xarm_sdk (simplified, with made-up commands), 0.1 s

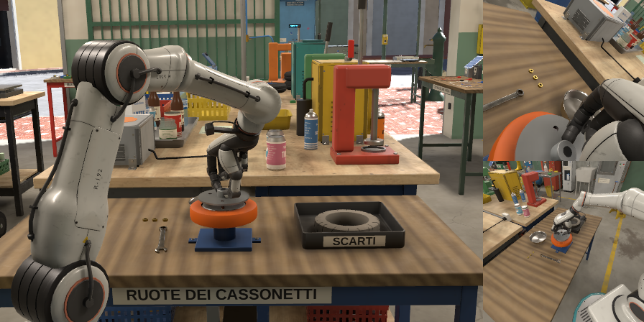R 641 115 121, 2 4 -100, 47 88 5, 13, tips 24 42 155, 25 88 157, 9 64 89, -14 61 79, -31 59 72. Base. Camera -445 -710 523, 80 56 -22, 57 -82 -2
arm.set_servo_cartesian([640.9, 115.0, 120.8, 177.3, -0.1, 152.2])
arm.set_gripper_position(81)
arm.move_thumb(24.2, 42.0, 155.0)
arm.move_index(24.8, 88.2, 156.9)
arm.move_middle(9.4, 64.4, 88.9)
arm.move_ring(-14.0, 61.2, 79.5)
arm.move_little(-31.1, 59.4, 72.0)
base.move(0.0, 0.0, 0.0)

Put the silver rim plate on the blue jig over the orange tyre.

arm.set_servo_cartesian([640.9, 115.0, 118.9, 177.3, -0.1, 152.2])
arm.set_gripper_position(0)
arm.move_thumb(25.7, 57.0, 149.2)
arm.move_index(27.3, 74.1, 150.4)
arm.move_middle(9.4, 64.5, 88.8)
arm.move_ring(-14.2, 61.6, 79.2)
arm.move_little(-30.3, 58.7, 72.8)
base.move(-0.2, -0.1, 0.0)
